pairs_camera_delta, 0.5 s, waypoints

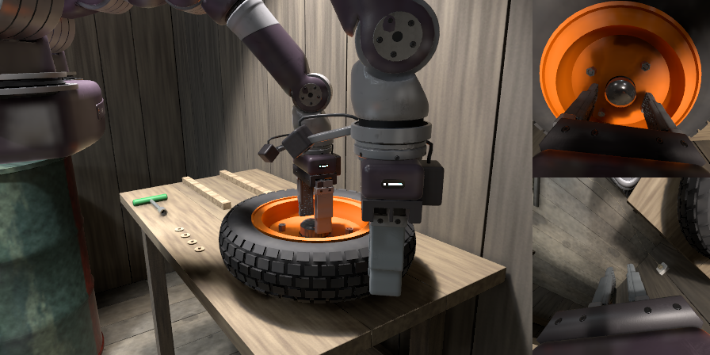R 118 96 409, 4 96 26, 21 -26 94, 23. L 88 73 749, 4 96 27, -24 -25 94, 79. Base. Camera 380, -4 -96 -27

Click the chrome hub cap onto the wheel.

R: position x=+1 y=+0 z=+0 rotation rx=-0.1 ry=+0.0 rz=+0.0 | L: position x=-54 y=-80 z=-11 rotation rx=+0.1 ry=+0.1 rz=-0.2 grip=+12 | base forward=+0 left=+0 turn_left=+0.0
